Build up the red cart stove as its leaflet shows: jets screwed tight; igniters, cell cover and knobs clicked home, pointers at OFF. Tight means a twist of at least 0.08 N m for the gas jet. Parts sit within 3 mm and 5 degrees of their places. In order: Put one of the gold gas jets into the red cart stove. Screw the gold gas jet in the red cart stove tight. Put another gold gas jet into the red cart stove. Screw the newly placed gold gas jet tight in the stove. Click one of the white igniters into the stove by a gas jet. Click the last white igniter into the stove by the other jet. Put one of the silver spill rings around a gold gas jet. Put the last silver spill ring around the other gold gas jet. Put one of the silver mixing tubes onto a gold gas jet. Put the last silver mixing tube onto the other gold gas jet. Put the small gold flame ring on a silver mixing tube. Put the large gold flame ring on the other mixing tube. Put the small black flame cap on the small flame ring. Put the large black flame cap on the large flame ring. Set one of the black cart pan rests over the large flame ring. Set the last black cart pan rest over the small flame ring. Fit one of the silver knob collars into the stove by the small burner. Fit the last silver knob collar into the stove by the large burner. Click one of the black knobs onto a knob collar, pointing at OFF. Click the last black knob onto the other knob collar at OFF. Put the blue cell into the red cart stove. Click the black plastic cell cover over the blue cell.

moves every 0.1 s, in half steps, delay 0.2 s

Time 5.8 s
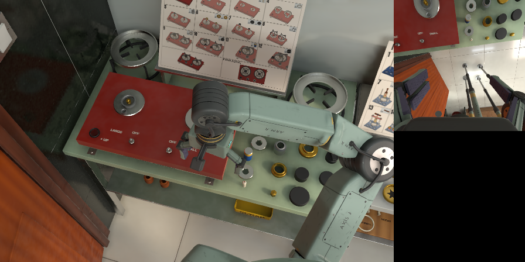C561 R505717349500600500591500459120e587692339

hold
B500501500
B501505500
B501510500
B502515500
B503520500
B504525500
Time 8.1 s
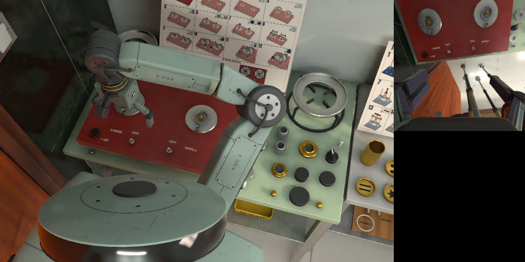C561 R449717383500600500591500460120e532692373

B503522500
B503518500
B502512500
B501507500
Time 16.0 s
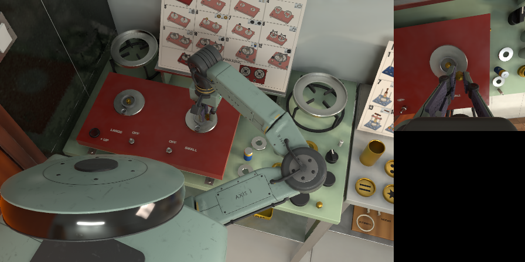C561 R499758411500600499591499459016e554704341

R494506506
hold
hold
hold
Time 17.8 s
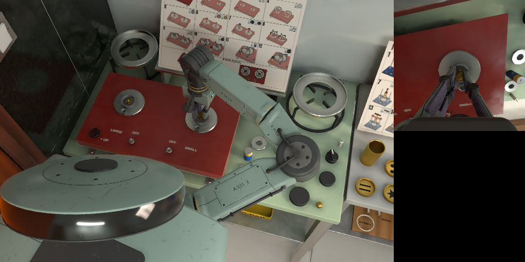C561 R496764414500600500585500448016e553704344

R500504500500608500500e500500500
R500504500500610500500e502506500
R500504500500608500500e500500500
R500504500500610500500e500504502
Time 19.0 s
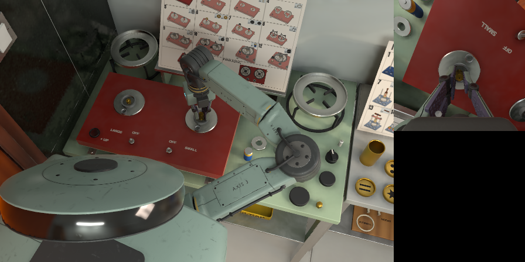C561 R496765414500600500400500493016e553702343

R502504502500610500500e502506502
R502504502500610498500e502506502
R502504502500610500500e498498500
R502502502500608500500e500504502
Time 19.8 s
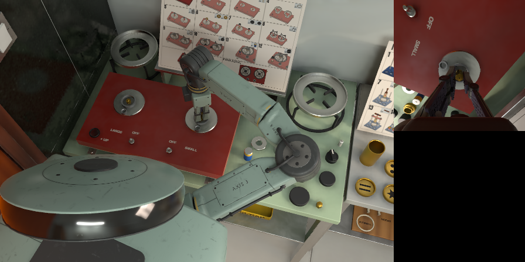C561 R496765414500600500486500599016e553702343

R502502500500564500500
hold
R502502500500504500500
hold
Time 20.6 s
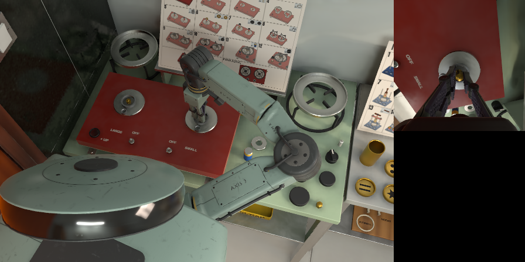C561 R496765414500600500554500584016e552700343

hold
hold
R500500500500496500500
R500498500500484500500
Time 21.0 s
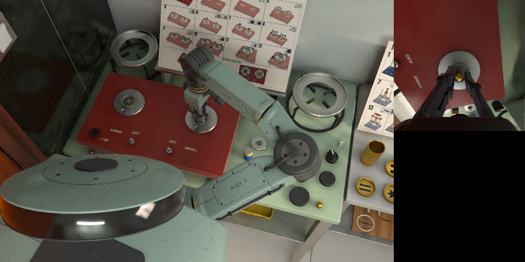C561 R496765414500600500554500584024e552700343

R500498500500466500500
R500498500500434500500e508528505
R500500500502410500500
R500500502502398500500
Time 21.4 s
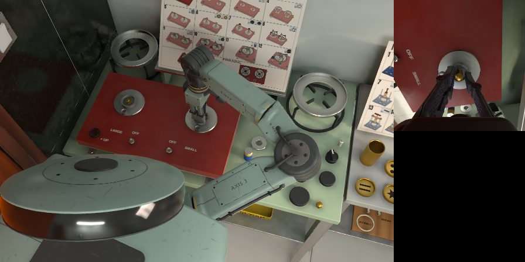C561 R496765414500600500542500591024e552701343

R500500500500398498500
R500500500500396498500
R500502500500396500500e505536512
R500500500500396500500
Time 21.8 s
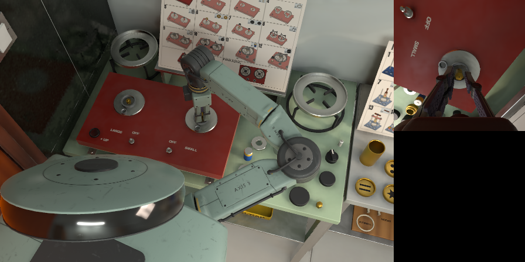C561 R496765414500600500463500593024e555710345

R500500500500396500500
R500500500500396500500
R500500500500394500500
R500500500500396500500e498498502
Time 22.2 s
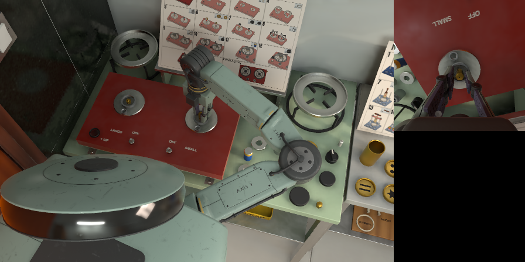C561 R496765414500600500413500548024e555715346

R498502500500394500500
R500500500500398500500
R500500500500396500500e500494498
R500500500500396500500e498486498
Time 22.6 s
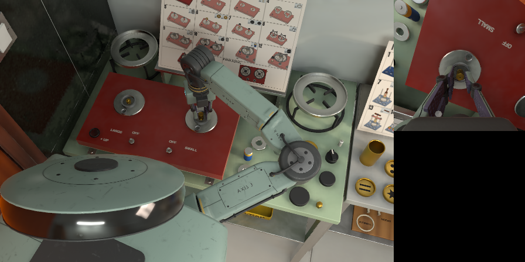C561 R496765414500600500407500463024e556719347

R500500500500396500500
R500500500500396500500e500500500
R500500500500396500500e498488498
R500500500500398500500
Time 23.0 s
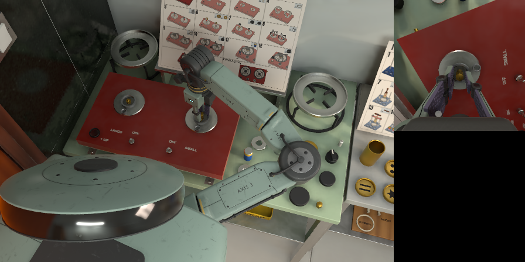C561 R496765414500600500451500413024e556718347

R500500500500396500500e500510504
R500500500500394500500e500492498
R500500500500396500500
R500500500500396500500
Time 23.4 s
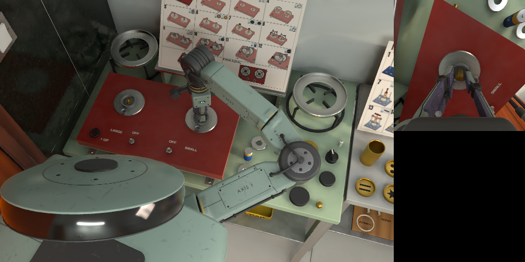C561 R496765414500600500527500404024e556718347

R500502500500394500500e500490496
R500500500500396500500
R500498500500404500500
R500500500500440500500
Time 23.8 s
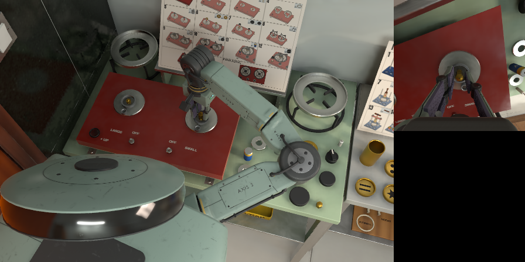C561 R496765414500600500588500452024e556718347

R500502500500478500500
hold
R500500500500500500476
hold
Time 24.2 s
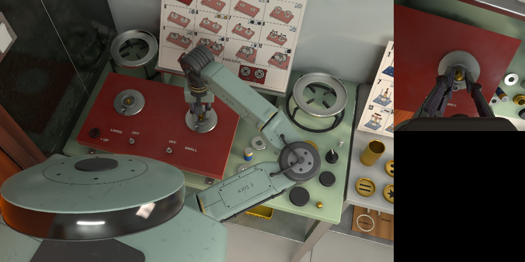C561 R496765414500600500600500496024e556719348

hold
hold
hold
hold
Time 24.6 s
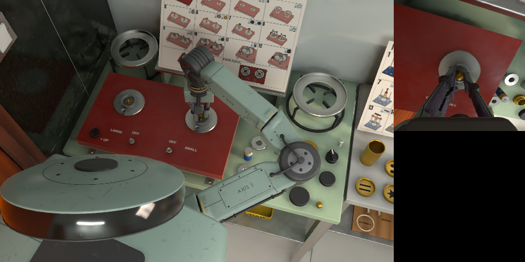C561 R496765414500600500600500496016e556719348

R502500500500508500500
R502500500500546500500
R502500500500586500500e495466492
R502500500500606500500
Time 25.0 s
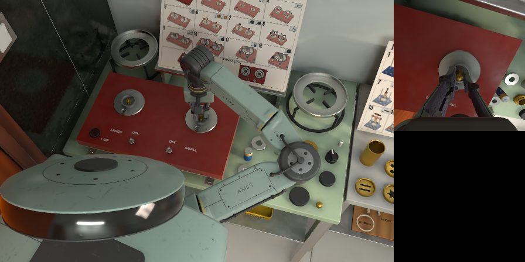C561 R496765414500600500600500494016e556719348

R502500500500608500500
R502500500500610498500
R502500500500610498500
R502500500500608500500
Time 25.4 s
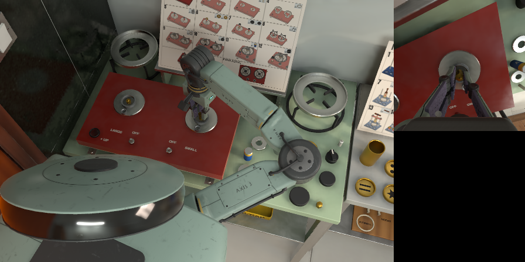C561 R496765414500600500572500430016e555713346

R502500500500610500500
R500500500500610500500
R500500500500610500500e496484496
R500500502500608500500e498498502
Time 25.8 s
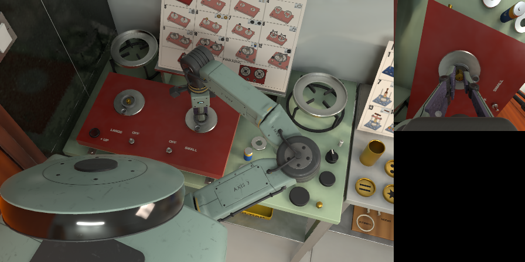C561 R496765414500600500499500400016e554705344

R502500502500610500500e498494500
R502498502500608500500e500502502
R502498502500608500500
R500498502500608500500e500504502
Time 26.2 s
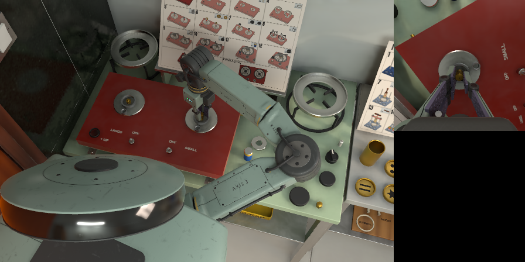C561 R496765414500600500426500432016e553702343

R500498502500608498500e500504504
R502498502500610500500e500504502
R502498502500608500500e500500500
R502498502500610500500e498496500
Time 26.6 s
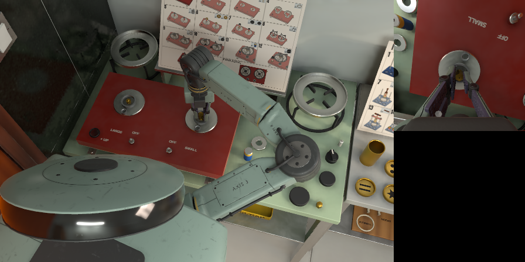C561 R496765414500600500400500507016e553703343

R502498502500608498500e500502502
R502498502500608498500
R502498502500608500500e502504500
R502498502500608500500e502504500
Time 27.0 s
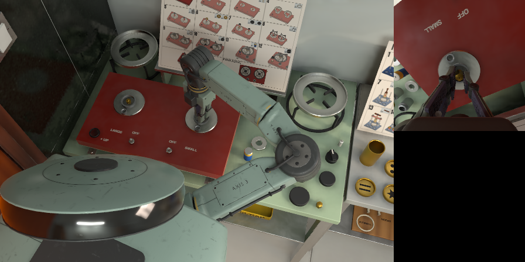C561 R496765414500600500436500577016e553703344

R502498502500608498500
R502498502500608498500
R502498502500600498500e488464493
R502498500500562500500
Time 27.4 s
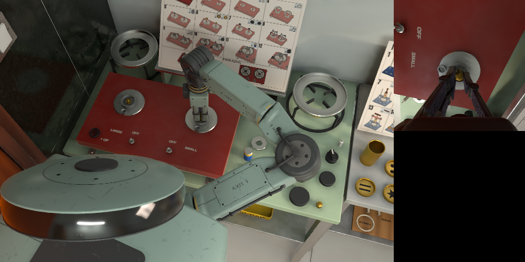C561 R496765414500600500512500599016e552701343

hold
R502498500500504498500
hold
hold
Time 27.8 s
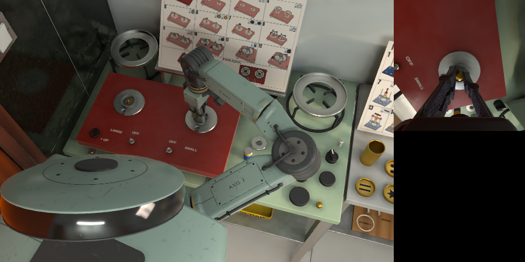C561 R496765414500600500557500582016e551697342

R502498500500498500510
R502498500500498500508
hold
hold
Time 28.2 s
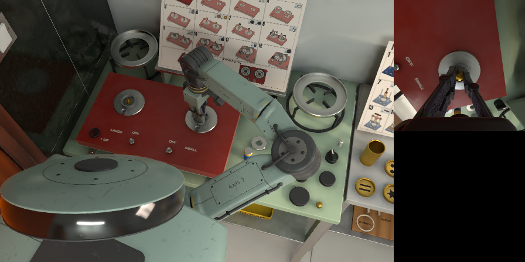C561 R496765414500600500557500582016e551697342

R500500500500498500500
R500502500500484500500
R500502500500464500500
R500502500500434500500
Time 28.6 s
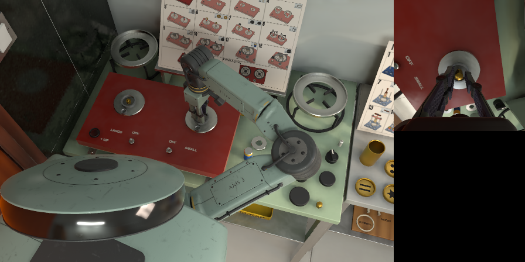C561 R496765414500600500557500582024e551697342

R500500500500408500500
R498500500500400500500
R500500500500396500500
R500500500500394500500e511540509
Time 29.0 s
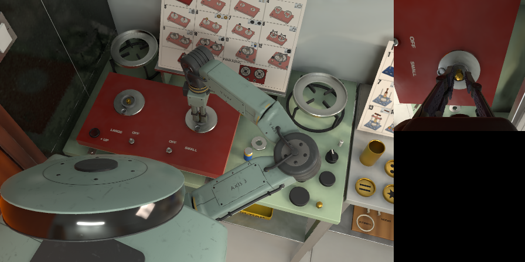C561 R496765414500600500514500599024e552701343

R500500500500396500500
R500500502500396500500
R500502500500396500500
R500502500500396500500
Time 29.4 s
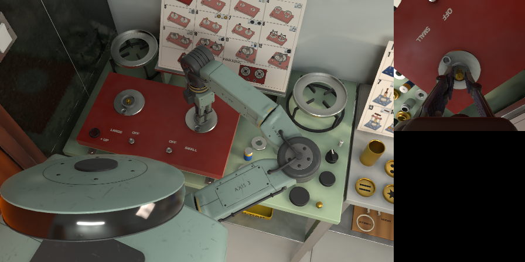C561 R496765414500600500441500580024e554709345

R500500500500396500500
R500500500500396500500e505534508
R500500500500396500500e502524506
R498500500500396500500e500494498
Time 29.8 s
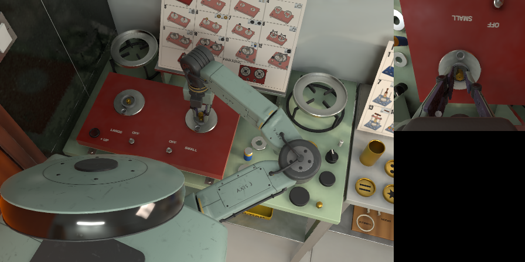C561 R496765414500600500401500515024e555715347

R500500500500398500500
R500500500500394500500
R500500500500394500500e500494498
R500500500500398500500e500482494
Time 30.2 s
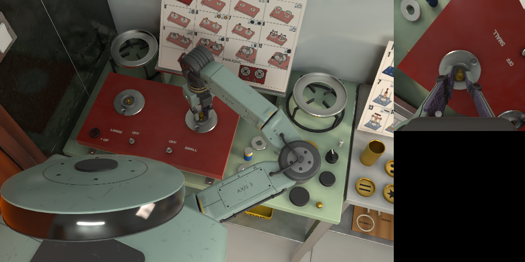C561 R496765414500600500419500441024e555717347

R500498500500396500500
R500500500500396500500e500506502
R500502500500396500500e500494498
R500500500500394500500
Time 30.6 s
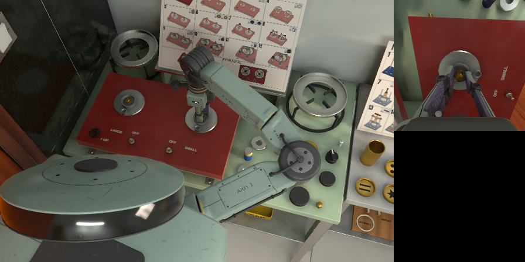C561 R496765414500600500485500401024e556718347

R500500500500398500500e500512504
R500500500500398500500e498490498
R500500500500396500500
R500498500500398500500
